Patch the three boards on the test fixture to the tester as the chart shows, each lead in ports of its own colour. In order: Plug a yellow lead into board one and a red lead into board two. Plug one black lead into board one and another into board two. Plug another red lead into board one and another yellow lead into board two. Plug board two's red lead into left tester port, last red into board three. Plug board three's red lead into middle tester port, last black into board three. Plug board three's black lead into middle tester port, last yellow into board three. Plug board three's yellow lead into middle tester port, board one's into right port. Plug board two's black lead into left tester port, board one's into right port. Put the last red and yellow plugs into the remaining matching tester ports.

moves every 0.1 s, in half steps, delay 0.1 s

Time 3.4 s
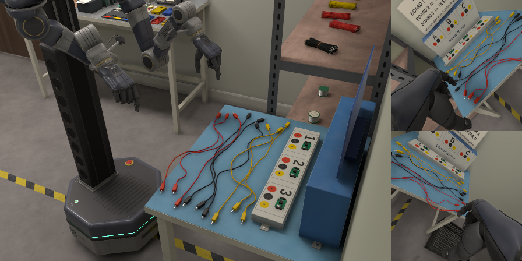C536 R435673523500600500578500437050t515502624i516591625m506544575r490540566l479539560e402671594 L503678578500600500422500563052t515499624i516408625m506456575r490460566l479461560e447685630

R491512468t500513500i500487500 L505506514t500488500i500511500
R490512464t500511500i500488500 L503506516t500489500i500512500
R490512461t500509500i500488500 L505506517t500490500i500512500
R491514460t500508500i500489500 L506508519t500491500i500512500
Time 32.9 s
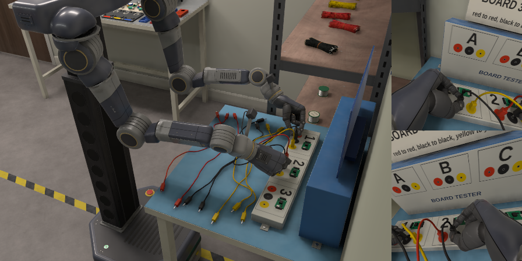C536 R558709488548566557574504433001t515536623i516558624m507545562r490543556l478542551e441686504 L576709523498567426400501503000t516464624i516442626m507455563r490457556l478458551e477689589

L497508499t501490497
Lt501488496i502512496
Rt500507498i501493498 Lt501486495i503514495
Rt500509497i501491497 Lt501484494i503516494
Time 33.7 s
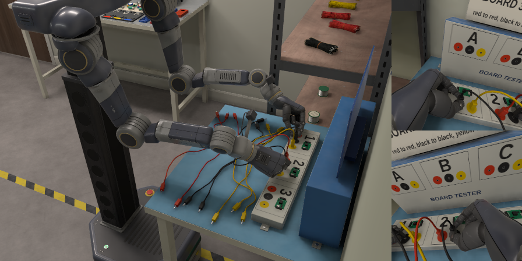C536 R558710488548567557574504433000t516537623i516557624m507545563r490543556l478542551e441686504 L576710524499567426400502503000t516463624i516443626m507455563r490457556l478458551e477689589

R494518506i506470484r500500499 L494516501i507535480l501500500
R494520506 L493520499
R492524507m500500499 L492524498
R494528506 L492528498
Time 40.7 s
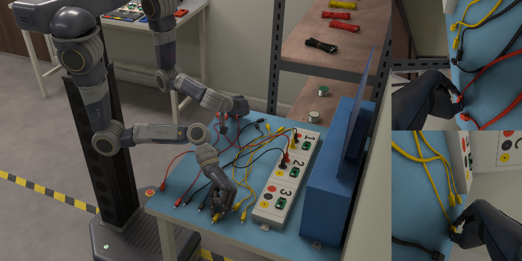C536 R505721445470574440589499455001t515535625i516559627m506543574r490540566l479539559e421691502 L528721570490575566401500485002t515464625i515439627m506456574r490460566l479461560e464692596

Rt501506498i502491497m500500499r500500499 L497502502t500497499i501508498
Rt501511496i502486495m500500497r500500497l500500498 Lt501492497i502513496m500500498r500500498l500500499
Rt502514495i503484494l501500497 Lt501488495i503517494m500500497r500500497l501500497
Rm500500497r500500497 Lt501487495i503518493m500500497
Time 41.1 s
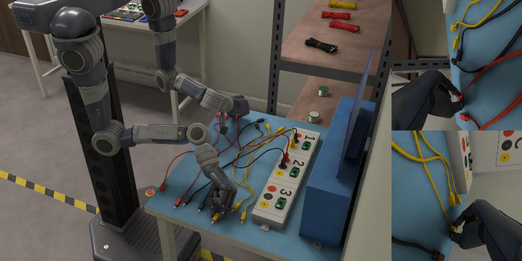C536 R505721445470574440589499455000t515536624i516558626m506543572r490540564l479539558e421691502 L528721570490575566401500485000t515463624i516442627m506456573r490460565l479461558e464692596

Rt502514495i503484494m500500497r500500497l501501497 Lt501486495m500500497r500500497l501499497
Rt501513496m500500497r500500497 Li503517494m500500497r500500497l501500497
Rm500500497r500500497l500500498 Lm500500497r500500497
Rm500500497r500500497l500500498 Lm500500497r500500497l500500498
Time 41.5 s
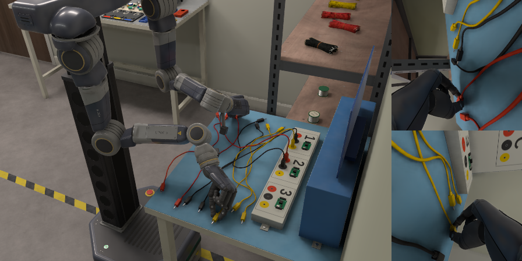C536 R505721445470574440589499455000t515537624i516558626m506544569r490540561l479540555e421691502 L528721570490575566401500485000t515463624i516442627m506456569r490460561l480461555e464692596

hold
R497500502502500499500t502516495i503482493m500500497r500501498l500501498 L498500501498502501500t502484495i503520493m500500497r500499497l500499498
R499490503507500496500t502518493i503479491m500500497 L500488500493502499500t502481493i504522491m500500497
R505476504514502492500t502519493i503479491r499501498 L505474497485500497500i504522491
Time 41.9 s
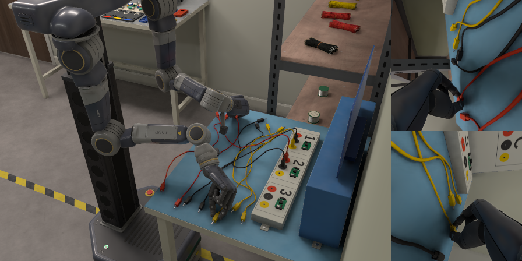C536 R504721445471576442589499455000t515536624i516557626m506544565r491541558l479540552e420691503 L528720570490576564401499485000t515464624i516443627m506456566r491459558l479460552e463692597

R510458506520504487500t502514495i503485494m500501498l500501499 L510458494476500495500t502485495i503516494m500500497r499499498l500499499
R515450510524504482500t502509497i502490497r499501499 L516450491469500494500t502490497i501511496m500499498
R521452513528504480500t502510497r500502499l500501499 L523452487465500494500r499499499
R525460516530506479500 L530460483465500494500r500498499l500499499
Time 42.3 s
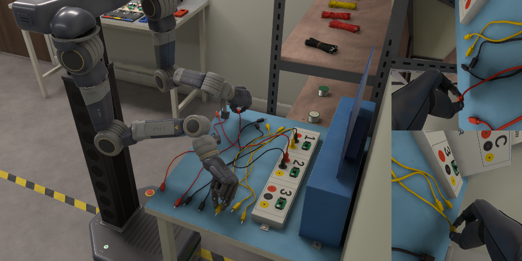C536 R508713447478586454588497452000t515536624i516557626m506545563r490542556l478541551e423691502 L531713567493587549401500485000t515464624i516443627m506455563r490458556l479459551e463692597

R532468521530506479500 L534472479465500494500t502489497
R536476524529504482500 L538480474465502494500
R538484527529504482500 L542484472464502493500
R539488529530504479500 L542486472464500493500
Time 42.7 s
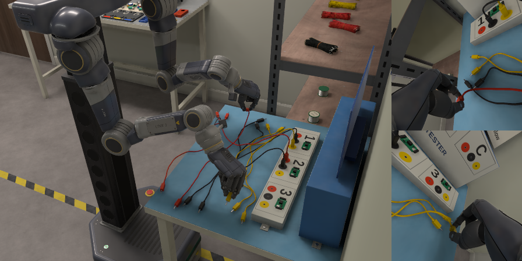C536 R516707452490597476585495448000t515536624i516558626m506545563r490543556l478542551e430690501 L540707561497597524401500486001t515464625i516443626m506455563r490457556l478458551e465691595

R542490530530504479500 L542490472464500493500
R541490528530504479500 L544490471466500492500
R541490528530506479500 L544490471467500493500t503488496
R539492529530506479500 L544492471465502494500t503486495i502514495
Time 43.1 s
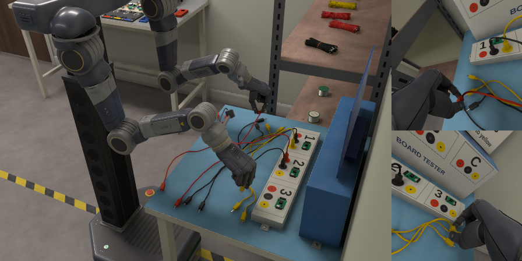C536 R525705460505600498583495444000t515536624i516558626m506545563r490543556l478542551e434689500 L550705553502600498401502486001t515464625i516443626m506455563r490457556l478458551e467691594

R542492530530504479500 L544492471464502493500t502488497i501511497
R542492530530504479500 L543492470464500493500t502487496i501513496
R539492529528504480500 L544492471464500493500t502485495i502515495
R539492529528504480500 L544494471464502493500t503484494i503517494
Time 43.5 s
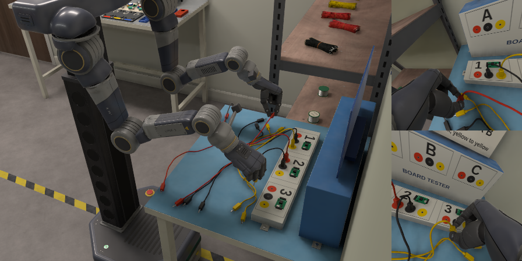C536 R536704467521596520580495440000t515536625i516558626m506545563r490543556l478542551e437688500 L560703546506596471401502486000t515464625i516442627m506455563r490457556l478458551e469691592

R542492530530506479500 L544494471464502493500t503482494i504519493
R542494530530506479500 L543492470464500493500t503480493i504521492
R540494531530504479500 L543492470465500494500t503480492i503522491
R539494529530504479500 L543496470465500494500i500523490
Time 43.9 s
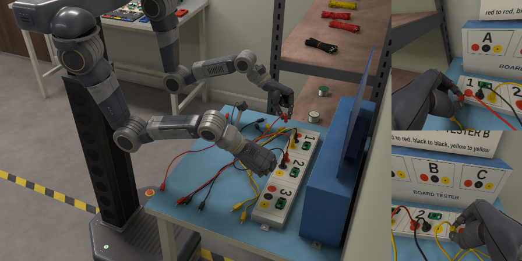C536 R547702475537583542577498436000t515536625i516558626m506545563r490543556l478542551e440687500 L571702537510582444401503486000t514462624i520442627m506455563r490457556l478458551e472690591

R538502527526504481500 L541504470467500493500
R532512525523504483500 L535512476471500493500t505480492i503521491
R518524515515504490500 L520524487484500495500
R503530505 L504530495495500498500
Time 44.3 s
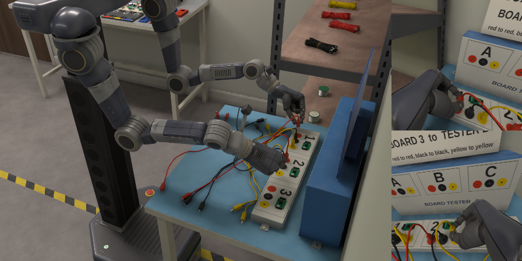C536 R554704480548570553574500433000t515536625i516558626m506545563r490543556l478542551e440687501 L579704531513569429401504486000t515463624i517443627m506455563r490457556l478458551e475690591

R498520501 L497520499t505483494i502518493
Lt504489497i500513496
Lt504490497i499511496
hold
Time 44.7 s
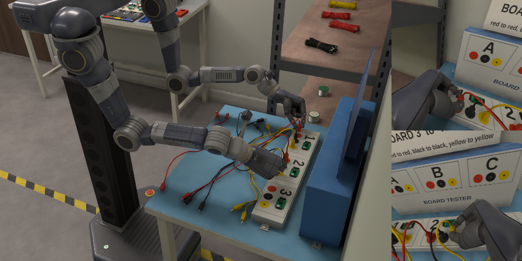C536 R554707480548570553574500433000t515536625i516558626m506545563r490543556l478542551e439687501 L579707531513569428401504486000t516464625i517442627m506455563r490457556l478458551e474690591

Li501511497
hold
Rt503510497
hold
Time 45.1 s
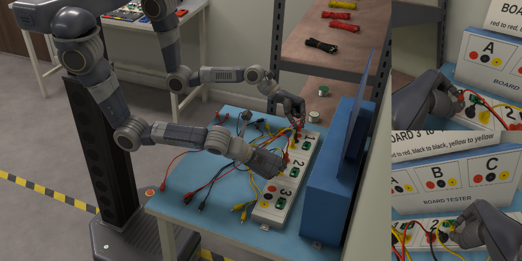C536 R554707480548570553574500433000t515536625i516558626m506545563r490543556l478542551e439687501 L579707531513569429401504486000t518464625i516442627m506455563r490457556l478458551e474690591

Lt500489496i502511496
hold
hold
R497500499501500497500 L498500501498500497500
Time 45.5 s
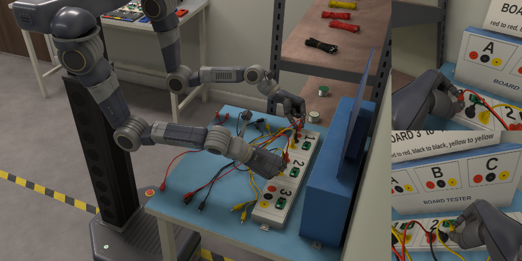C536 R554707480548570553574500433000t516536625i516557626m506545563r490543556l478542551e439687501 L579707531513569429401504486000t517464624i516442627m506455563r490457556l478458551e474690591

R496504497499500494500 L497502502497500490500
R495506498496500493500 L497504504496500489500
R496506500497500495500 L497504504496500489500
R498506501 L499506503
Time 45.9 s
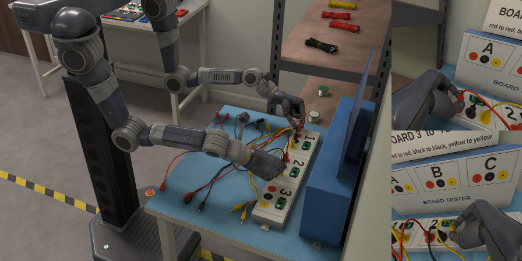C536 R554708480550569552574496433000t516536625i516557626m506545563r490543556l478542551e438688501 L579707531517566427402510486000t517464624i516442626m506455563r490457556l478458551e472691592

R498508501 L498510501
R499508498 L498510501
R497508499 L498510501
R498506501 L498506501
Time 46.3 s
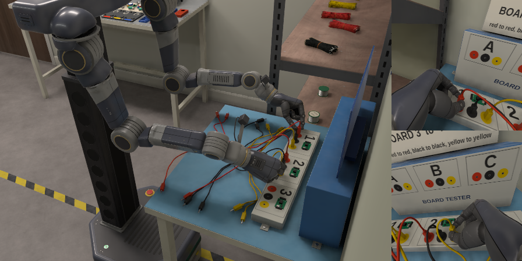C536 R554709480551568552574495433000t517536625i516557626m506545563r490543556l478542551e437688501 L579710531519565427402512486000t517464624i516442627m506455563r490457556l478458551e471691592

Rt500511497 Lt499489497i502512497
Rt500513496i502487496 L498502501500500500500t499487496i502514495
Rt500514495i502485495 Lt499486495i502516494
Rt500516494i502482493 Lt500483494i503519493
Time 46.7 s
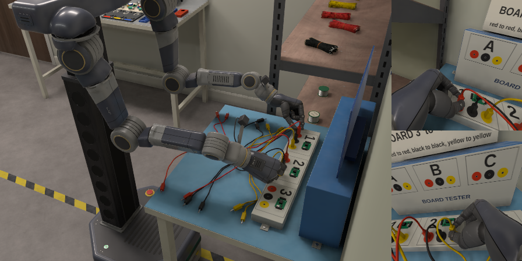C536 R554710480551568552574495433000t517536625i517558627m506545563r490543556l478542551e437688501 L579710531519565426402512486000t517463624i516442627m506455563r490457556l478458551e471691592

Rt500518493i503480492 Lt500481493i504520492
R497506502t502528487i506470485m500500501r500500501l500500501 L497504499t502471487i506530486r500500501l500500501
R493508504t503536482i508464480 L496508500t503464481i507537479
R493512504i506463479 L496512500i505538478
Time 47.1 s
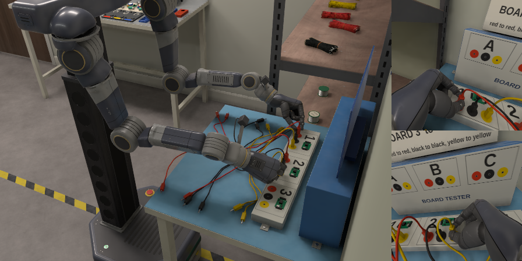C536 R554710480551568552574495433000t517537624i517557626m506545563r490543556l478542551e437688501 L579710531519565426402512486000t517463624i517443627m506455563r490457556l478458551e471691593

R494516506m500500499r500500499l501500499 L496514500i507538479r500500499
R494518506 L495518498l500500499
R495522507 L493522499
R495528507 L493526499
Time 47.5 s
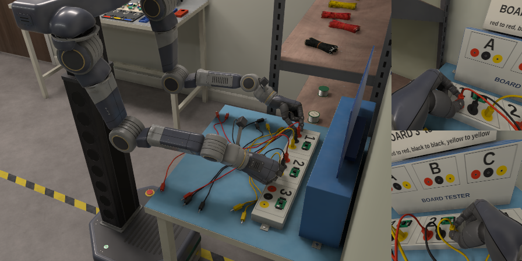C536 R553711480552568552574494433000t517538624i517557626m506545563r490543556l478542551e436688502 L579711531520564426402513485000t517461624i516442627m506455563r490457556l478458551e470691593

R495532507 L495532498
R495532507500498504500 L495530498t503467483i508539478
hold
hold
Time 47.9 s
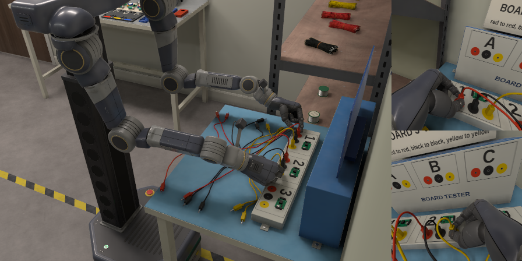C536 R553712480553567552574494433000t517538624i517557626m506545563r490543556l478542551e436688502 L579712531520564426402514485000t518461623i516442627m506455563r490457556l478458551e470691593

R499512503t501523490i504474488 L497512499t500478490i504528488
R500502500t500506498i501494498 L502502499t500495498i501507498
R500500500t500499500i500501500 L503502501t500501500i500499500
Rt500498500i500503500 L500502500t500501500i499497500
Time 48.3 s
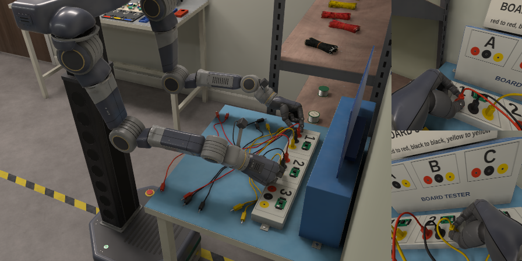C536 R554712480552568552574495433000t517536624i517558626m506545563r490543556l478542551e436688501 L579712531519565426402512486000t518463624i517442627m506455563r490457556l478458551e470691593

Rt500498500i499503500 Lt500502500i499496500
Rt500496500i499505500m500500501r500500501l500500501 Lt499504499i499494499m500500501r500500501l500500501
Rt499494499i499505499m500499505r500500503l500499503 Lt498507500i499495499m500502504r500502504l501502504
Rt498496500i499503499m500499504r500499504l501497504 Li499498499m500503505r500501504l500501503
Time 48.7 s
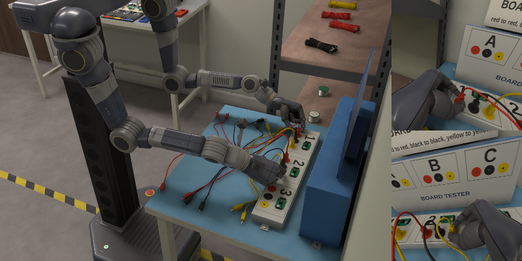C536 R554713480551569552574496433007t517532624i516563626m506544564r490543557l478541552e436688501 L579713531518565427402512486007t517468623i516436626m506455564r490458557l478459552e470691593

Rm500499507r500498507l500499504 Lt498502501m500500505r500502506l500501504
R493492495i499500500m500500504r500499504l500499502 L496490509m500500503
R483480486i500499500m500501504r499501503l500500502 L492480523i500501500m500500502r500500504l501502504
R469470481495498503500m500500502r500500502 L482472533505500502500m500500502r500500502
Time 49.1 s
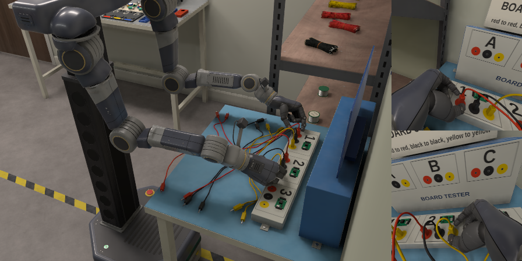C536 R552711478551569552574496433009t516529625i515565626m506544570r490541563l478539556e436688501 L579711534519565427402512486009t516470624i515435626m506457569r490459563l478460556e469691593

R450468484486496508500m500500502r500500502l500500502 L466470537515500503500m500500502r500500502l501501503
R438472491479494512500m500500502 L454472537525500504500m500500502r500500502
R436480499473492513500m500500502r500499501l500500502 L449480531532498508500m500500502r500500502
R436484504469490515500m500500502r500499501 L448484526534498508500m500500502
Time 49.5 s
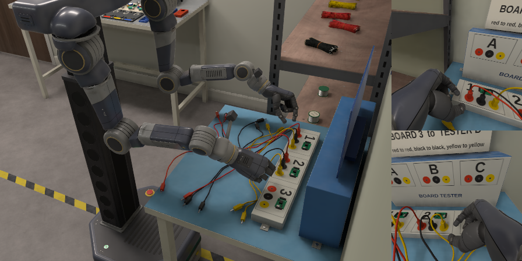C536 R542706476545577545577492436009t516529625i515564626m506544573r490541565l478539558e431689502 L571706541517575436402511487008t515470624i515436626m506457571r490459565l479461559e465691595

R437488505470490517500r500499501 L450486525533498507500m500500502
R438490507470490517500l501500501 L448488526533498507500m500500502
R436492508469490515500 L448492526534498508500m500499502
R435496506469490515500 L448496526536500507500
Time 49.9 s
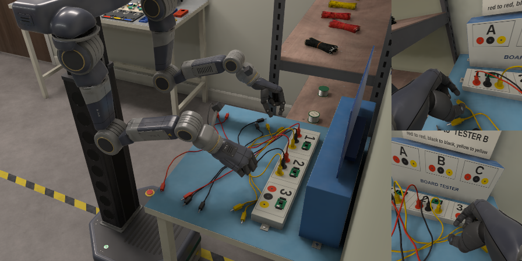C536 R527704476532591528582488444009t516529625i515564626m507543574r490540566l479539559e423691503 L560704548514590458401509487008t515470624i515436626m506457573r490459566l479461559e461692597

R437500505470490517500 L447500525536500507500
R438502507470490517500 L449502524533498507500
R436504508470490517500 L449504524533498507500
R436508508469490515500 L447508525534500508500
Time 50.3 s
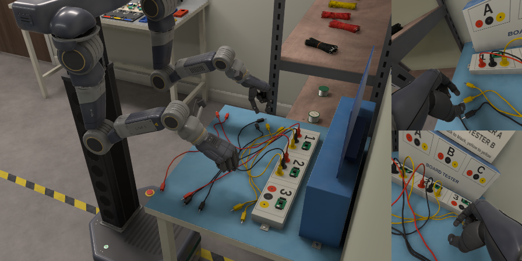C536 R511704477518598505588486455009t516529625i515564626m506544574r490540566l479539559e411692505 L547705555509599486401507488009t515470624i515436626m506456575r490459566l479461559e458692599

R436510508469490515500 L450510525534498508500
R435512506470490517500 L450510525534498508500
R437514505470492517500 L449512524533500507500
R438516507470492517500 L450516525533498507500
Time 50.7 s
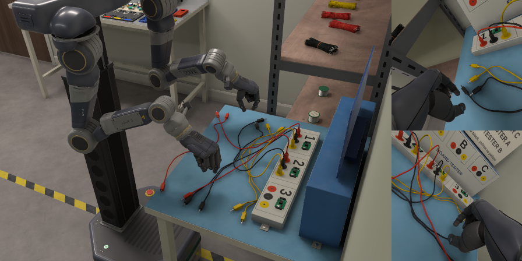C536 R498707477508599485592487464009t516529625i515564626m507543574r490540566l479539559e401690505 L538707561504600509401505488009t515470624i515436626m506456575r490459566l479461559e457691600

R436516508471490514500e433482487 L450516525534498508500
R436516508471490514500e432478481 L448516526534498508500
R435516506469490515500 L448516526533498507500
R435516506470492517500 L450516525533498507500
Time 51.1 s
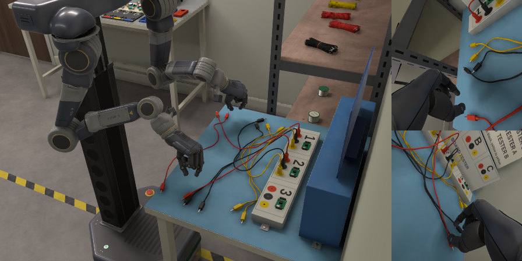C536 R482710478499592461596491474009t516529625i515564626m507544574r490540566l479539559e382685502 L525710568498593537401503488009t515470624i515436626m506456575r490459566l479461559e455691604

R436518508470492517500 L450516525534498508500
R438518507470492517500 L450516525534498508500
R439516506471492514500 L454516523532498508500
R448514506476492511500 L461514520526498506500
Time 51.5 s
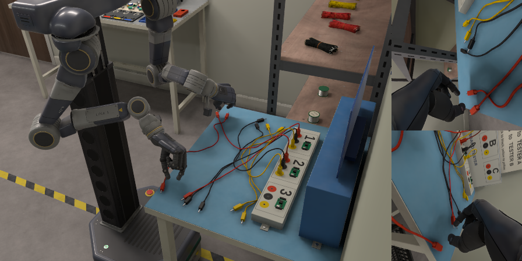C536 R470713478492582443598496481009t516529625i515564626m507544574r490540566l479539559e373680499 L515713574493582557401501487009t515470624i515436626m506456575r490459566l479461559e454691606

R462512505483494510500 L472510516518500504500
R479506503490498506500 L483506510511500503500
R491502500 L493502504505500502500
hold
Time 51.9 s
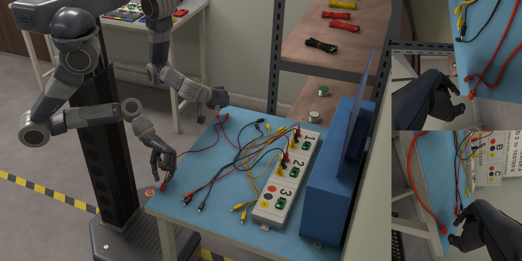C536 R463715479490575434599499485009t516529625i515564626m506544574r490540566l479539559e367675496 L510715577491574566401500486009t515470624i515436626m506456575r490459566l479461559e453691607

hold
hold
L499500503
L499502503
R498506501498498501500 L498514501500502500500
